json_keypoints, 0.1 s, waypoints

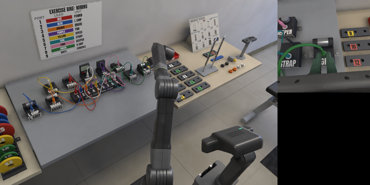R 686 -407 91, 63 0 -77, 1 -100 0, 11. Base. Camera -215 483 974, 54 -50 -68, -60 -79 12
{"arm": {"points": [609.9, -407.2, 184.3, 685.8, -391.7, 91.4, 686.0, -422.4, 91.5]}, "base": [0.0, 0.0, 0.000]}

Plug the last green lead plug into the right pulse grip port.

{"arm": {"points": [620.4, -406.8, 166.0, 697.5, -396.6, 74.1, 697.4, -417.0, 74.0]}, "base": [-0.1, 0.0, 0.000]}
